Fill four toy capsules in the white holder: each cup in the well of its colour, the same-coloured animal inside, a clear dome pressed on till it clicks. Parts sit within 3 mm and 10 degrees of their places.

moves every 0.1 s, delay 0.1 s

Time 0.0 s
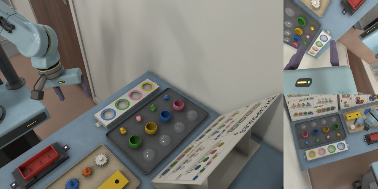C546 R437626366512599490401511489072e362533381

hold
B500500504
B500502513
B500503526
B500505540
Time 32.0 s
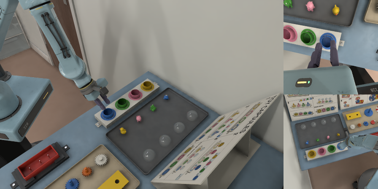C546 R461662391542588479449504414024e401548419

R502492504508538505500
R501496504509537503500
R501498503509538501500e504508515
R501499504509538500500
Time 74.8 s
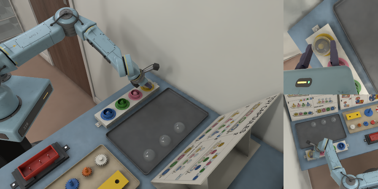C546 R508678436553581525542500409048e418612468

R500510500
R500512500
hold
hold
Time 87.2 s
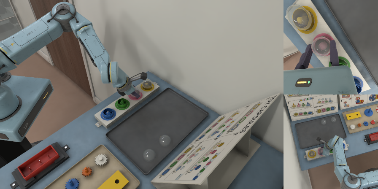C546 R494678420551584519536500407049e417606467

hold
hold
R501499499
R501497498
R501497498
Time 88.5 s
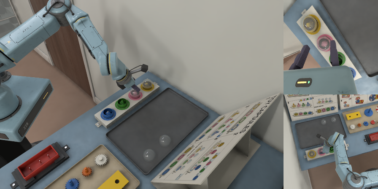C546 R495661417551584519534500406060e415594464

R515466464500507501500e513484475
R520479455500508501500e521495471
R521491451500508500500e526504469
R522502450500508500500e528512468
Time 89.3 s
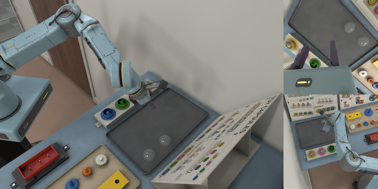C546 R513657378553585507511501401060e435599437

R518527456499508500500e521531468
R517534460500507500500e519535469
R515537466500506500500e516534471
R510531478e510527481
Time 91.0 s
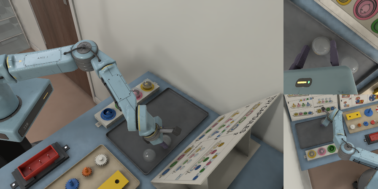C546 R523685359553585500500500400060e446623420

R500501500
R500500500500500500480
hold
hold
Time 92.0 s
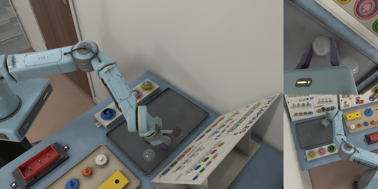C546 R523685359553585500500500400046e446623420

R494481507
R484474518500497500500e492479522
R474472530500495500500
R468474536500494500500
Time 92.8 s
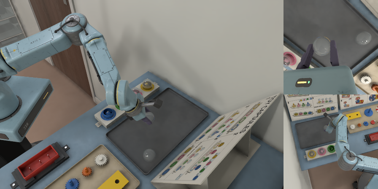C546 R503667380553584506512500401046e432600445

R463489541500493500500e470477533
R464495541500493500500e470481531
R464503540500493501500e471487530
R470520533500494501500e481503525
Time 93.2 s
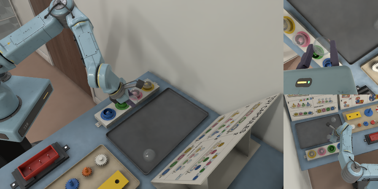C546 R487663397552584512522499403046e419592458

R479533523500496500500e492517519
R490527512e499517510
R496513504e501509504
R499505500e502504500
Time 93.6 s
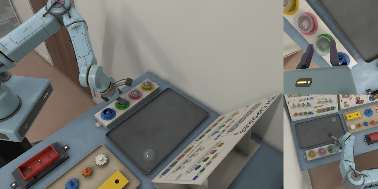C546 R479674406552584514527499404046e417598464

R500504500
hold
hold
hold
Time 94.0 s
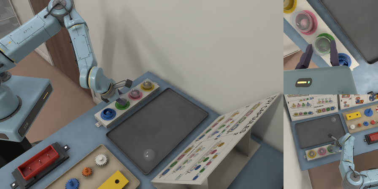C546 R479675406552585514527500404048e417599464

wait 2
R499501500
R499502500
R499504500
R500506499
R500506499
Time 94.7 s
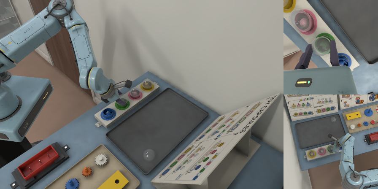C546 R479676406551585514527500404048e418600464

R500504500
hold
R500501500
hold
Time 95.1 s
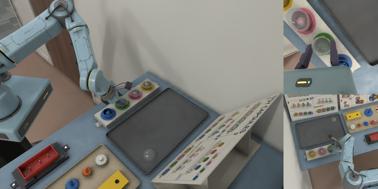C546 R479678405552585514527500404048e418601464

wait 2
R500503500
R500507500
R500509500
R500511500
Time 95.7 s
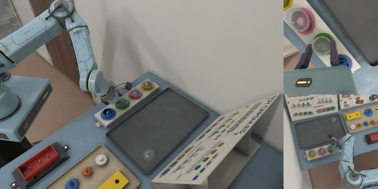C546 R479678405552584515527501404048e419601463

hold
R500510500
hold
hold
R500504500
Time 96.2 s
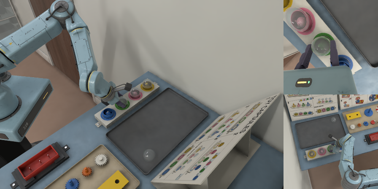C546 R479679405552584516527501404049e419601463

R500499500
R500496500
R500494500
hold
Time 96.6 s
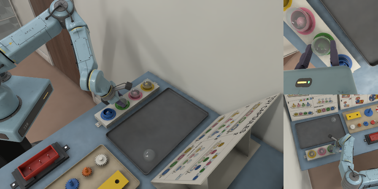C546 R479677405552585514527499404048e418600464

R500498500
hold
hold
hold
R500503500
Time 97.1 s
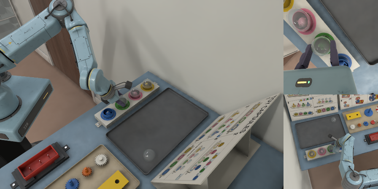C546 R479677405552585514527500404048e418599464

R500506500
hold
R500502500500500500510
R500500500500500500509
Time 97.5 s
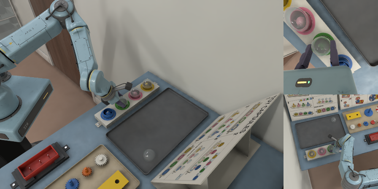C546 R479678405552585514527500404051e418601464

hold
hold
R500500499
R500499498
R500497498
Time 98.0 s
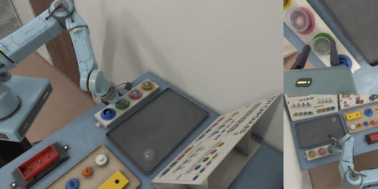C546 R479678405552585514527500404058e418600463

R501497498
hold
R500500500
hold
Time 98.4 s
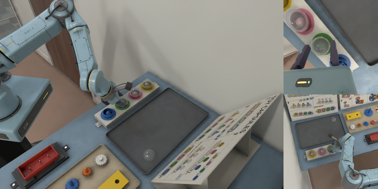C546 R479677404552585514527500404058e419600463

R500498500500500500503e500501500
R500487500e496492500
R500473499e492479498
R502459494500501500500e490469493
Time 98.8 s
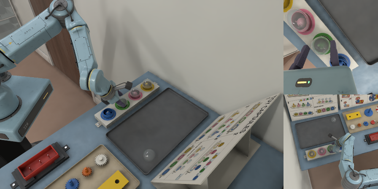C546 R479673405552585514527500404061e417595463

R506453486501503500500e492467488
R510457474500505501500e501474480
R515466463500506501500e511483474
R518479455500508500500
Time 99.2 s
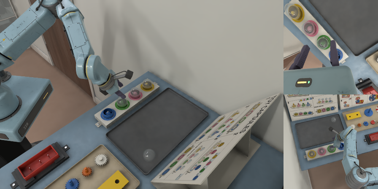C546 R482655396552585511522500402061e417584455

R520491451500509500500
R520502450500509500500
R520509450500509500500e529519467
R519515450500509500500e529525467
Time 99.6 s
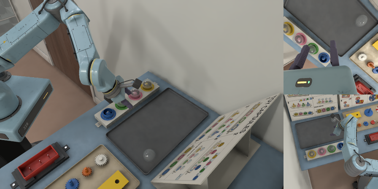C546 R491652375552585505509500400061e429588440

R519519452499508500500e527527466
R518523454499508500500e524528467
R517527456500508500500e522531467
R517533458500508500500e520535468
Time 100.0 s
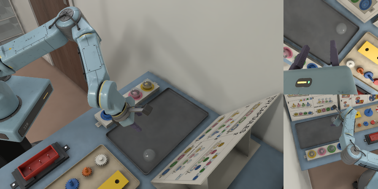C546 R499661355552585498496500400061e440601425

R514536465500506500500e516535472
R509531478500504500500
R504523490
R501512498
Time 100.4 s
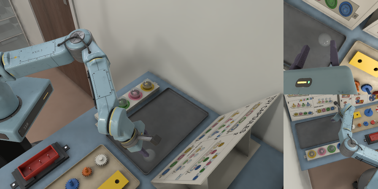C546 R505674342551586494488500401061e445612416

hold
hold
hold
hold
hold
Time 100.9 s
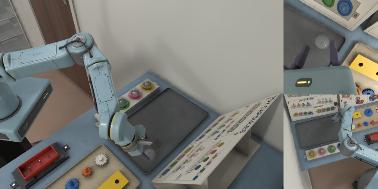C546 R505676341551586494488500401061e445613416

R504514503
R506526504
R504524503
R501511501
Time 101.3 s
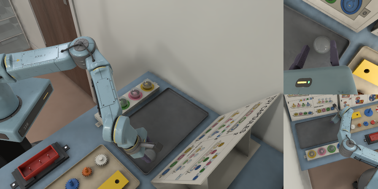C546 R506684343551586494488500401061e446618416

R500505501
R500503500
hold
hold
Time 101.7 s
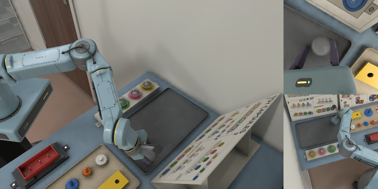C546 R506685343551586494488500401061e446619416

R500499500500500500480
hold
hold
hold
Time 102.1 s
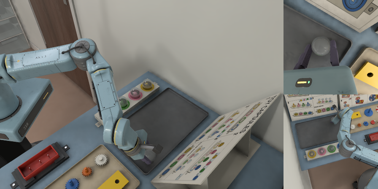C546 R506685343551586494488500401048e446619416

hold
hold
hold
R500500500500500500490
hold
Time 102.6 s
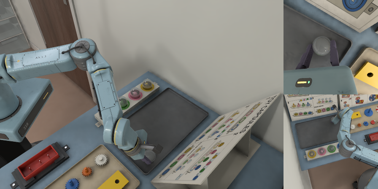C546 R506685343551586494488500401046e446619416

hold
hold
hold
R495489505500499500500e498494507
R489478513500498500500
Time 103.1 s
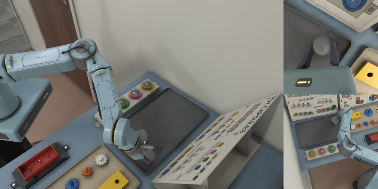C546 R506685343551586494488500401045e446618417

R479475525500496500500
R470480534500495500500
R466483540500494500500e482472537
R465485541500493501500e480474536
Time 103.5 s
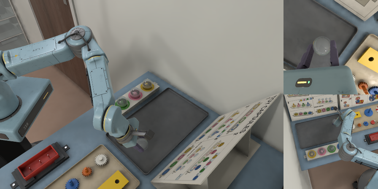C546 R496675355552585497495500400045e440605431

R465488540500493501500e479476534
R465489541501493500500
R464491543500493500500
R464494542500493501500
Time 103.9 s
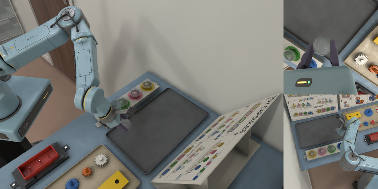C546 R480669372553585503505500400045e429594445

R464500542500494501500
R466506539500494501500
R478513526500496500500e488505519
R491518511501498500500e501514508
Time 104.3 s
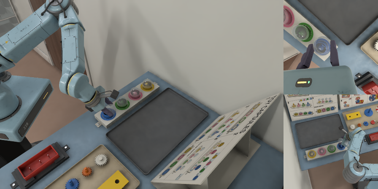C546 R465670389552585507514499401045e420591456

R498514503
R499507500
hold
hold
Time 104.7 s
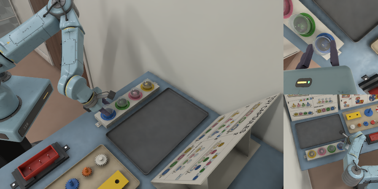C546 R464675390551585508515500401047e421594457

hold
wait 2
R500501501
R500502501
R500505501
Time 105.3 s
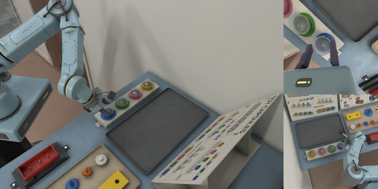C546 R464675391551585508515500401048e421594457

R500507500
R500506500
R500505500
hold
